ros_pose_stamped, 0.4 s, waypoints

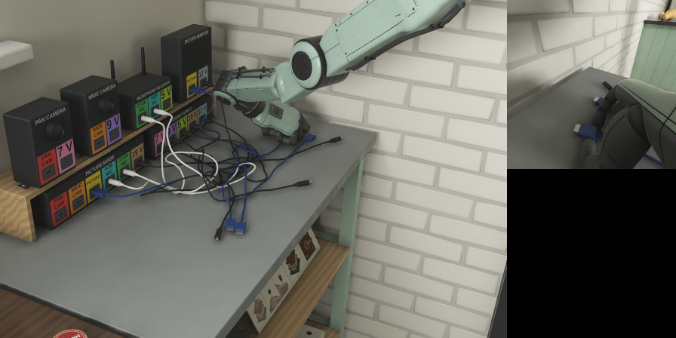R 558 -443 -1, 14 -52 -84, -96 -27 0, 17, tips 22 32 129, 23 82 131, 8 53 89, -14 48 80. Base. Camera -47 1004 707, 39 -80 -46, -90 -45 2
pose: {position: {x: 0.5581, y: -0.4432, z: -0.0012}, orientation: {x: 0.763, y: -0.581, z: 0.226, w: 0.172}}
gripper: {position: 0.0166}
thumb: {thumb_x: 0.0225, thumb_y: 0.0316, thumb_z: 0.1287}
index: {index_x: 0.0227, index_y: 0.0819, index_z: 0.1305}
middle: {middle_x: 0.0078, middle_y: 0.0526, middle_z: 0.0894}
ring: {ring_x: -0.0136, ring_y: 0.0479, ring_z: 0.0798}
base: {forward: 0.0000, left: 0.0000, turn_left: 0.000}

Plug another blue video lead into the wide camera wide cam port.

pose: {position: {x: 0.5575, y: -0.4433, z: -0.0042}, orientation: {x: 0.763, y: -0.580, z: 0.227, w: 0.173}}
gripper: {position: 0.0100}
thumb: {thumb_x: 0.0225, thumb_y: 0.0356, thumb_z: 0.1288}
index: {index_x: 0.0238, index_y: 0.0768, index_z: 0.1305}
middle: {middle_x: 0.0078, middle_y: 0.0526, middle_z: 0.0896}
ring: {ring_x: -0.0136, ring_y: 0.0490, ring_z: 0.0804}
